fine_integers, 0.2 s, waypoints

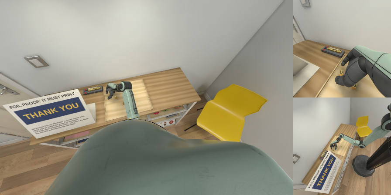R 655 125 62, -7 60 -80, 100 9 -2, 27, tips 19 24 149, 20 88 150, 8 53 90, -13 48 79. Base. Camera 94 -24 791, 49 -18 -85, -35 -94 0
65478,12541,6159,-17537,-19148,-5668,2667,1918,2448,14900,1989,8791,14967,816,5260,8971,-1325,4842,7923,0,0,0

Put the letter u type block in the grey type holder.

65458,12528,5194,-17416,-19239,-5630,2639,1904,2460,14900,1901,8720,15009,739,5241,8941,-1327,4852,7896,-1,0,-4
